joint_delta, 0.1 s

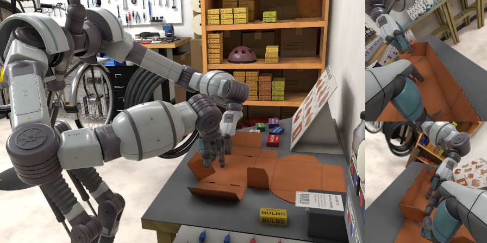R joints 77 46 -59 101 92 -69 -45, 658 -119 67, -1 1 -100, 2 100 1, 0, tips 24 44 133, 28 65 135, 9 56 79. L joints 72 41 -58 101 82 -67 -41, 656 73 19, 1 0 -100, -7 100 0, 79, tips 22 10 152, 22 -126 154, 9 -54 93. Torso joints 459. Base. Camera 993 -1142 591, -36 87 -32, 93 37 -6

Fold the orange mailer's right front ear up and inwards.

R523489517479541465536502t500494500i499506500m500500501 L506493484491484483500485t498495501i505517504m500500500 B500500500
